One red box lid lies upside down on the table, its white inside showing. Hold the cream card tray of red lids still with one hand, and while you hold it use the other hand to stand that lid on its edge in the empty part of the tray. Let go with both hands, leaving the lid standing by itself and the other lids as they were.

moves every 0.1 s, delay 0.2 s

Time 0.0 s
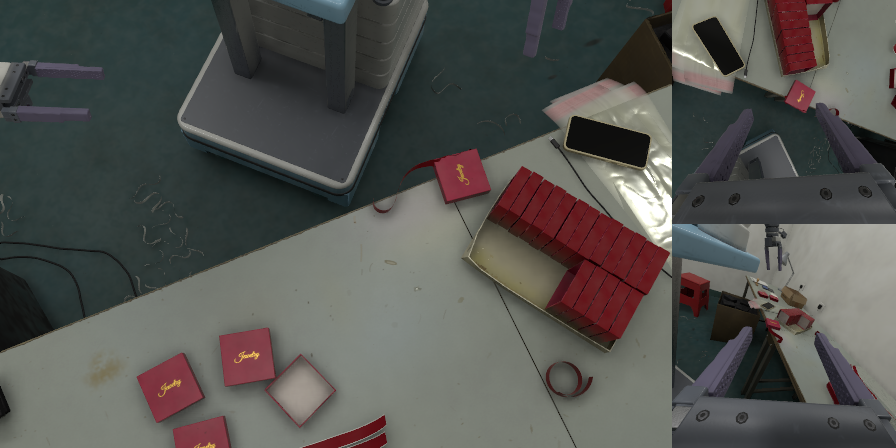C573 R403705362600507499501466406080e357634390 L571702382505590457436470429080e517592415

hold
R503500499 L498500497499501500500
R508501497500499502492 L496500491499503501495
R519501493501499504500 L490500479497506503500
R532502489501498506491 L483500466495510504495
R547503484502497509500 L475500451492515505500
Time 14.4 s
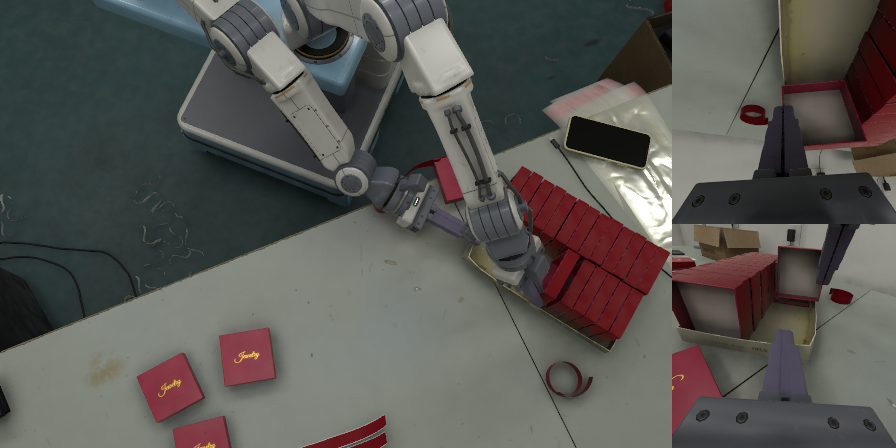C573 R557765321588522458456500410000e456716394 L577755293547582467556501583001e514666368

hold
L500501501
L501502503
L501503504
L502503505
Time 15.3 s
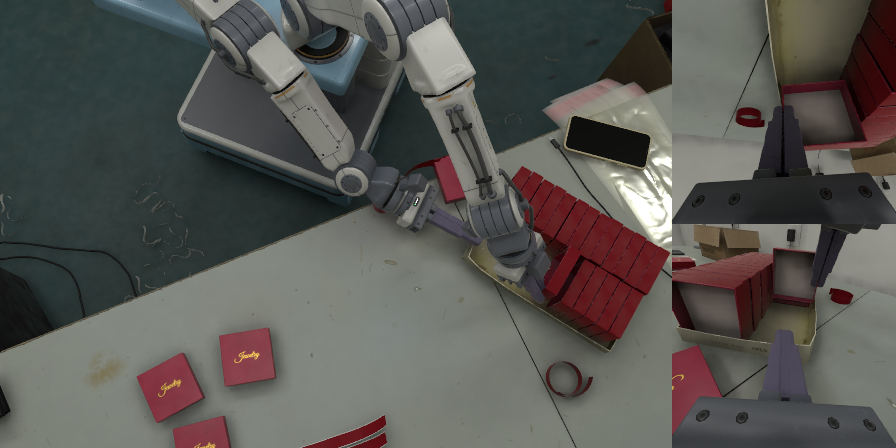C573 R557765321588522458456500410000e456716394 L578757295547582468556500583001e515666369

L500507500
L500507500
L500507500
L500507500
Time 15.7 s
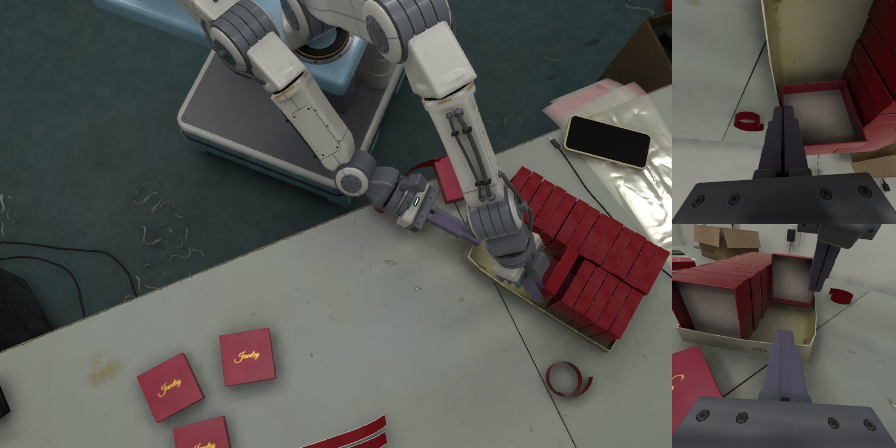C573 R557765321588522458456500410000e456716394 L579759295547582468556500583001e516667368

L500507500
L500507500
L500507500
L500507500
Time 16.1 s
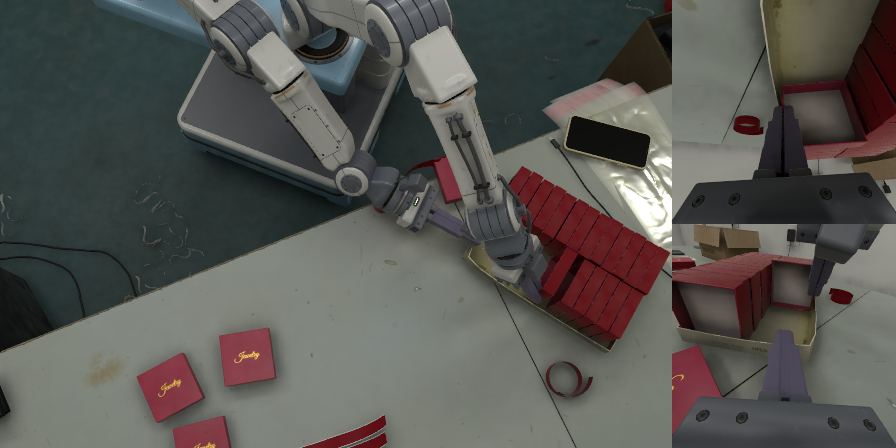C573 R557765321588522458456500410000e456716394 L579761295547582468556500583001e516668367

L500507500
L500507500
L500500500
hold
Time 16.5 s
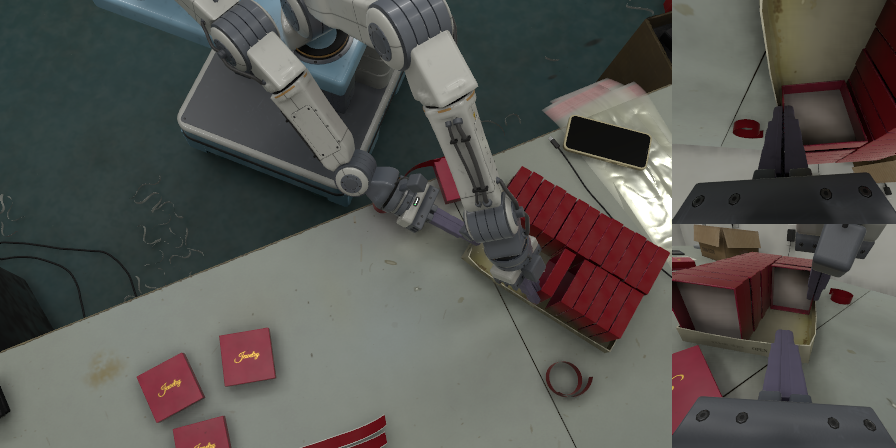C573 R557765321588522458456500410000e456716394 L579763295548582468556499583001e516669366

hold
hold
hold
hold
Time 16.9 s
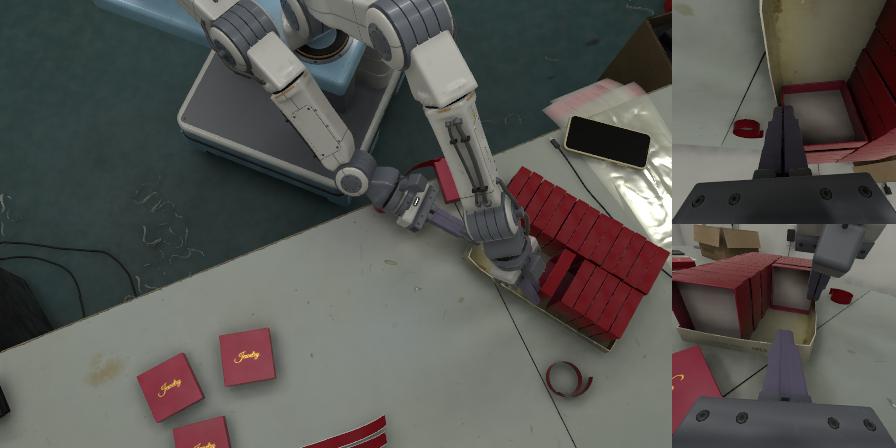C573 R557765321588522458456500410000e456716394 L579763295547582468556500583001e516669366

L500500500500500500521
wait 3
L499499500
L496496502
L492490505
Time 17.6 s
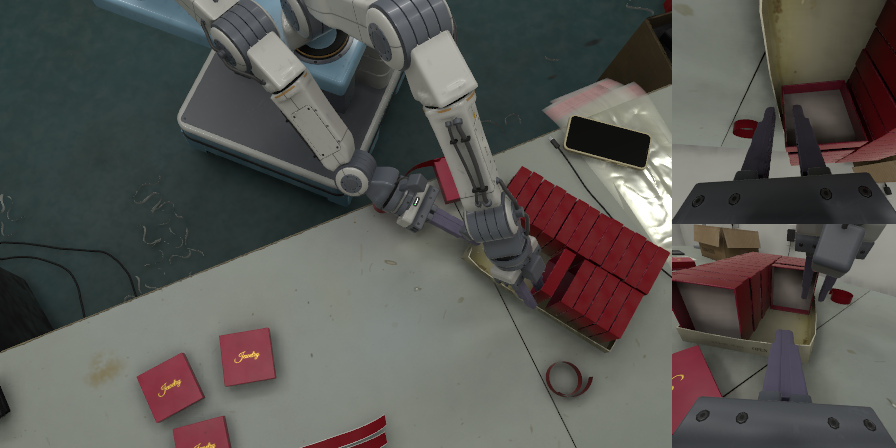C573 R557765321588522458456500410000e456716394 L579763295547582468556499583022e516669367

L486478509
L482465513
L482452513
L484443511
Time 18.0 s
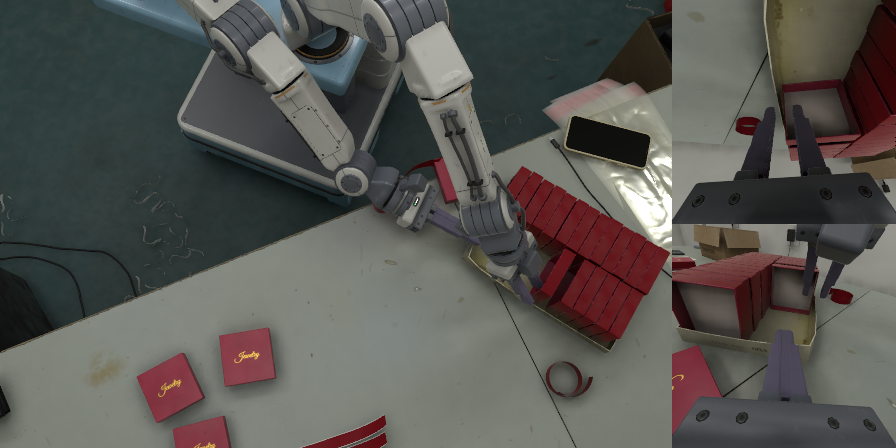C573 R557765321588522458456500410000e456716394 L575757297548582468556500583022e513664370

L487441508
L489443507
R499505500 L492454505
L494467504
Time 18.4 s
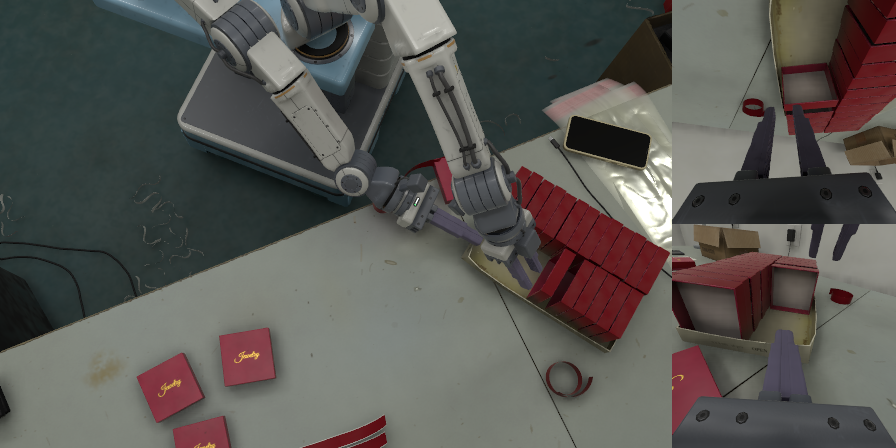C573 R557765321588522458456500410000e456716394 L571739300548582468556500583022e507656378

L497481502
hold
hold
hold
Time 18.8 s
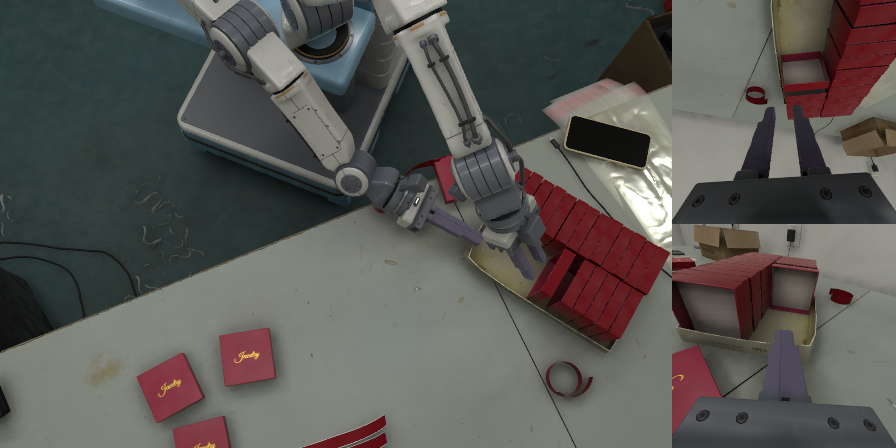C573 R557765321588522458456500410000e456716394 L569731301548582468556500583022e505654381

hold
R497499502
R493493504
R483483508
R473474513
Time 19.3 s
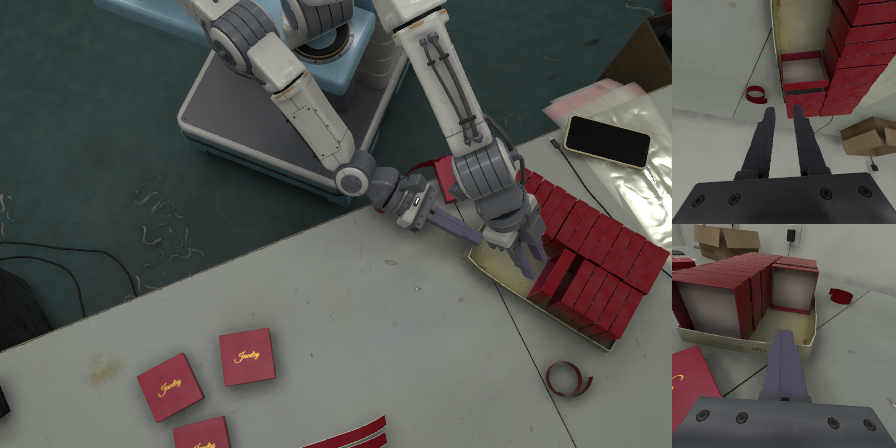C573 R557765321588522458456500410000e456714394 L569731301547582468556499583022e505654382

R464471517
R460473520
R465479517
R473485513
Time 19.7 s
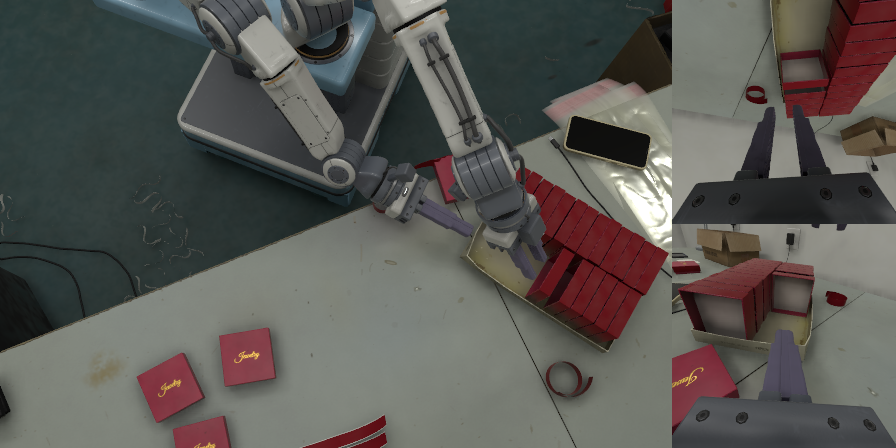C573 R548758325588523457456500410000e451697396 L569731301547582468556499583022e505654382

R484492508
hold
hold
hold
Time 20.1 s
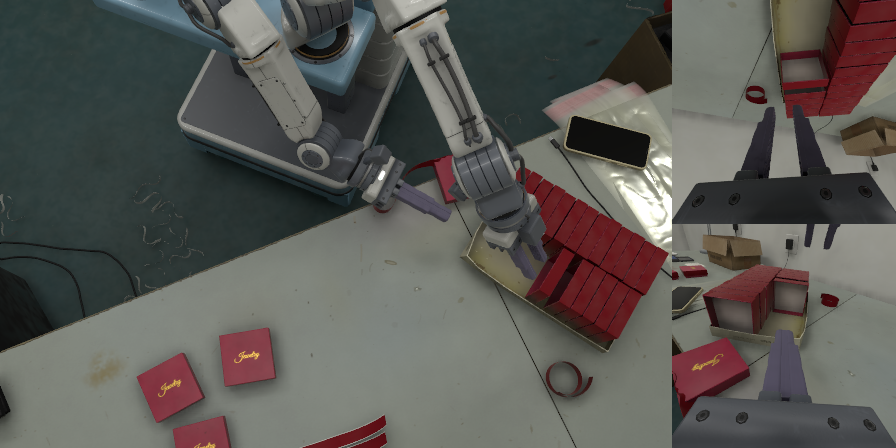C573 R541753329588523457456500410000e448690397 L569731301547582468556499583022e505654382

hold
R500500500500500500536
hold
hold
